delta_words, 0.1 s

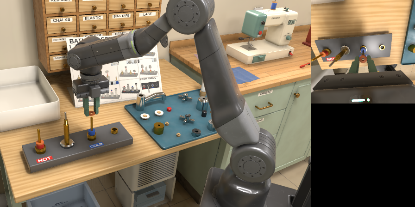R -166 609 942, 0 100 0, 86 0 51, 23. Camera 760, 5 51 86, 100 -9 0

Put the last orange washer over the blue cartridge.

R right 1 down 7 away 1 close 23
